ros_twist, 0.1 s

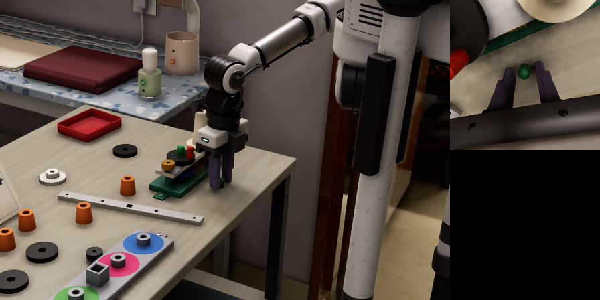R 530 44 17, 0 0 -100, 12 -99 0, 28. Base. Camera -397 1015 716, 62 -66 -43, -71 -70 4

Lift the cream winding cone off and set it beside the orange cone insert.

twist: {linear: {x: 0.001, y: 0.000, z: 0.032}, angular: {x: 0.00, y: 0.00, z: 0.00}}
gripper: {position: 0.028}
cmd_vel: {linear: {x: 0.000, y: 0.000}, angular: {z: 0.00}}
